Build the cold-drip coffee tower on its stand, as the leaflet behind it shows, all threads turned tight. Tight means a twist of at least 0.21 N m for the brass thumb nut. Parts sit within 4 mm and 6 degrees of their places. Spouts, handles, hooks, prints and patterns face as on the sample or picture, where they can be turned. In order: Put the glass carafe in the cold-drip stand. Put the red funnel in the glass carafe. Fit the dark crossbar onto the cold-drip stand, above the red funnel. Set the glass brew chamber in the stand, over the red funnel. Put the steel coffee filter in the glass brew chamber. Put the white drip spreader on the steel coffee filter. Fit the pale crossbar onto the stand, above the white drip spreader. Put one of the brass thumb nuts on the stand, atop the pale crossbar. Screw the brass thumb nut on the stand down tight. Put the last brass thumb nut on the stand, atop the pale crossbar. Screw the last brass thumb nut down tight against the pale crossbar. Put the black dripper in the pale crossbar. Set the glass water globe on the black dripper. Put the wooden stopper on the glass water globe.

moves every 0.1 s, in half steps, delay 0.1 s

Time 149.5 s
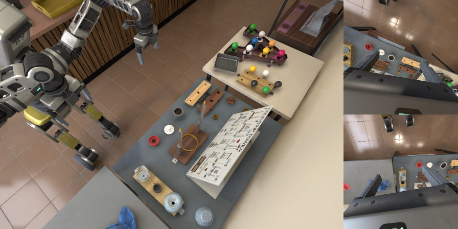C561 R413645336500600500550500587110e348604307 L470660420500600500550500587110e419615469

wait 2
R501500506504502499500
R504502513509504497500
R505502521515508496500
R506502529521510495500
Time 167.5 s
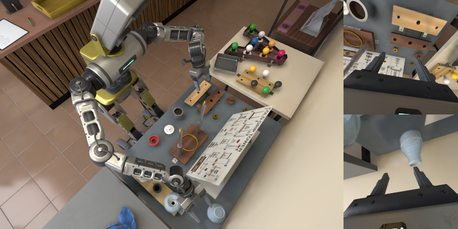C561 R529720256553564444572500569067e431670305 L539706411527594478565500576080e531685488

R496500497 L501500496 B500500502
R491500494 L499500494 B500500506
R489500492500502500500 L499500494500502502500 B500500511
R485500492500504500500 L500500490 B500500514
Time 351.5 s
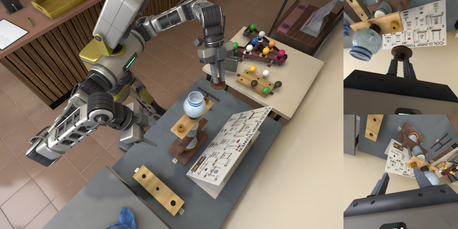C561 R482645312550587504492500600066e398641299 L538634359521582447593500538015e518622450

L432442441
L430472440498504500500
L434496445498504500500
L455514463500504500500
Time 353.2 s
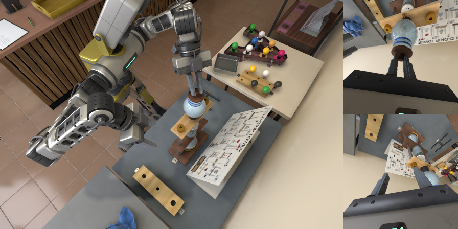C561 R482645312550587504492500600066e398641299 L518631343519582446594500534015e509619436

L500518500
L500520500
L500520500
L500524498
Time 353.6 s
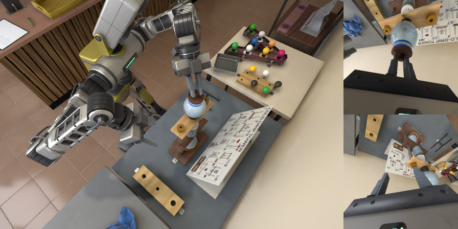C561 R482645312550586504492500600066e398641299 L518633343520581445594500534015e511620438

L501528496
L501530496
hold
hold
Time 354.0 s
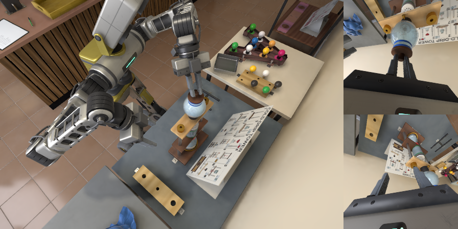C561 R482645313550586504492500600066e398641299 L518633343521580444594500534015e512620439

L501516496
L501506496506500503515
L500504498
hold
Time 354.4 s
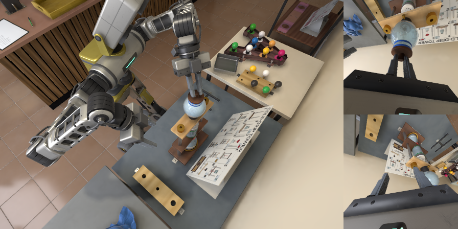C561 R482646312550587504492500600066e398642299 L518633343520581445594500534030e511620437

L500498500502500500500
L500496500
L497488506
L493478517
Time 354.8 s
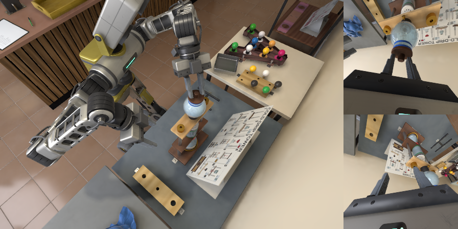C561 R482645312550587504492500600066e398641299 L518633343520582446594500534030e510620437

L486462538e497476530
L477450557
L468446576
L464450585
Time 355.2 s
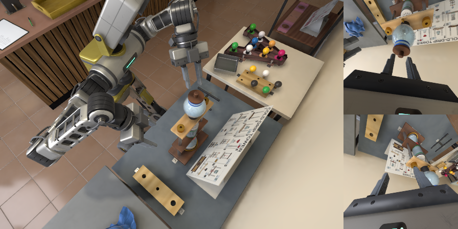C561 R482645312550587504492500600066e398641299 L514624352520582446594500534030e510614446

L464456585
L468462576
L475470553e494484540
L487480532
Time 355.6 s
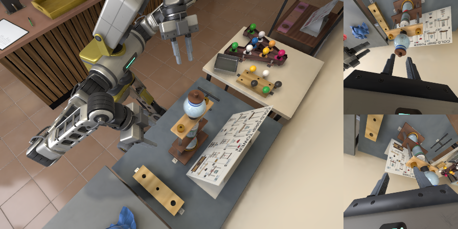C561 R482645312550587504492500600066e398641299 L508616367520582446594500534030e511611455

L494492513
L499496504
hold
hold
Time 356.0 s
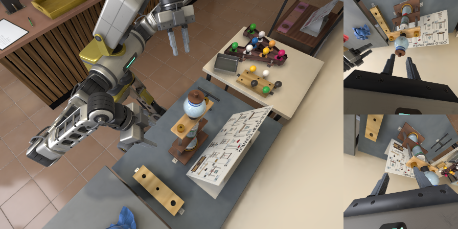C561 R482645312550587504492500600066e398641299 L506613372520582446594500534030e510610458

hold
hold
hold
hold
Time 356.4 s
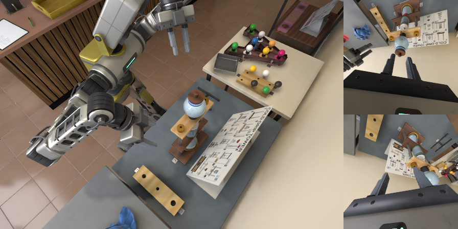C561 R482645312550587504492500600066e398641299 L506613372520582446594500534030e510610458

hold
hold
hold
hold
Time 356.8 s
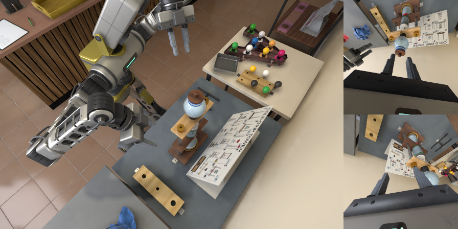C561 R482645312550587504492500600066e398641299 L506613372520582446594500534030e510610458

done
